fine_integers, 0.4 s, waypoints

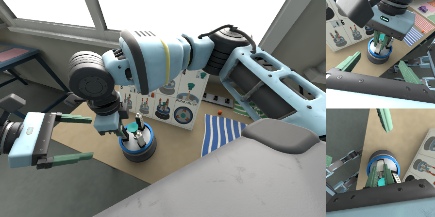R 420 24 951, 2 5 -100, 96 -27 1, 17. L 411 107 989, -1 -78 -62, -100 2 0, 108. Base. Head -25 50. Camera 193 -32 1279, 58 -27 -77, -42 -91 0
41959,2417,95134,-24818,-18868,-712,1716,41111,10655,98862,16651,-16957,8079,10848,0,0,0,-4346,8736

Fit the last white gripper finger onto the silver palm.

41956,2417,95024,-24811,-18868,-720,3416,41121,10684,98881,16651,-16959,8082,10848,-1,2,3,-4333,8751
